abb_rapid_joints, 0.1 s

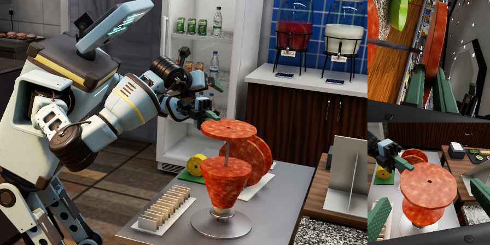R joints 103 60 -43 101 115 -66 135, 539 -232 514, 40 81 -43, 90 -26 36, 110. L joints 81 33 -59 109 -140 21 -67, 580 -19 361, 56 -83 -2, 1 -2 100, 13. Torso joints 422. Base. Camera 641 -1656 869, -10 95 -30, 99 12 5
T_ROB_R: MoveAbsJ [102.6,60.0,-42.8,100.9,115.2,-66.4,134.8], vmax, fine, tool0;
T_ROB_R: g_MoveTo 110.0;
T_ROB_L: MoveAbsJ [80.9,32.5,-59.4,108.8,-139.7,20.9,-66.5], vmax, fine, tool0;
T_ROB_L: g_MoveTo 12.6;
Set_torso [422.5];
Set_base [0.0,0.0,0.0];

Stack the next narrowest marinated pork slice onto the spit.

T_ROB_R: MoveAbsJ [102.5,60.0,-42.8,101.0,115.2,-66.4,134.8], vmax, fine, tool0;
T_ROB_L: MoveAbsJ [79.8,32.4,-59.1,108.6,-140.4,19.8,-66.8], vmax, fine, tool0;
T_ROB_L: g_MoveTo 0.0;
